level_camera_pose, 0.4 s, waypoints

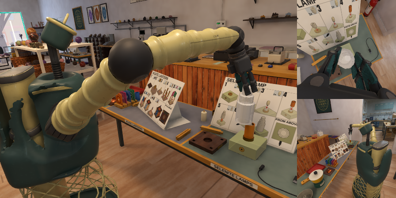R 409 287 822, 36 93 1, 4 0 -100, 39. Base. Camera 593, -2 35 94, 100 7 0
R602572455536593501504500400039 B500500500

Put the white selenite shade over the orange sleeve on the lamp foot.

R608579453537593501503500400000
